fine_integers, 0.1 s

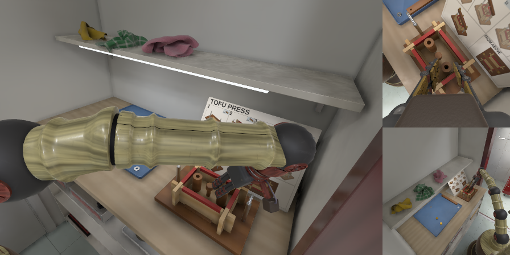R 695 -353 124, 18 42 -89, 92 -40 0, 41. Base. Camera 338 -512 554, 64 56 -52, 69 -72 6
69529,-35314,12426,-23643,-15408,-5731,4087,0,0,0

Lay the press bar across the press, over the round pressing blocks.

69479,-35331,13643,-23639,-15407,-5723,4087,-20,-6,0
